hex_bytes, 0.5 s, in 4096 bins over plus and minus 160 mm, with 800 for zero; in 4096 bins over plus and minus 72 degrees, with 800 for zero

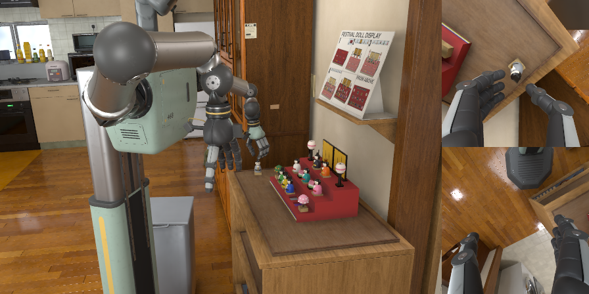R -14 358 901, 0 100 0, 36 0 93, 126, tips 0 -75 145, 23 74 147, 0 74 147, -23 74 147. L 155 613 1794, 11 99 3, -68 5 73, 36, tips 0 28 145, 23 -26 147, 0 -27 146, -23 -26 147. Base. Camera 727, -1 30 95, 100 4 0

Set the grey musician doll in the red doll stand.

80080080080080080000080080080080080080080080080080080080083380D8CD808805810B59800800800800800800800800800800800800800800800
